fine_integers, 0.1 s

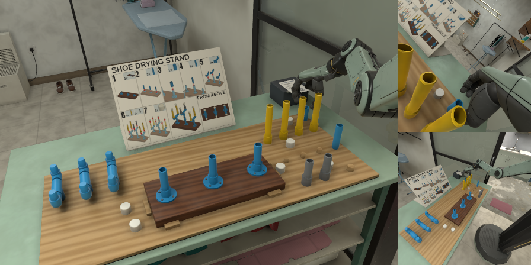R 712 -397 88, 8 1 -100, 99 14 8, 44, tips 19 25 148, 31 89 150, 8 88 150, -13 48 79. Base. Camera -80 436 695, 75 -37 -55, -47 -88 -6
71172,-39651,8775,20254,23252,975,4449,1917,2467,14827,3076,8862,14955,844,8790,14953,-1329,4816,7941,0,0,0

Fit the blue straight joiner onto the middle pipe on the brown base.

71152,-39554,7060,20258,23256,973,3013,1920,3338,14827,3075,8080,14954,844,7915,14952,-1331,4812,7946,4,0,2
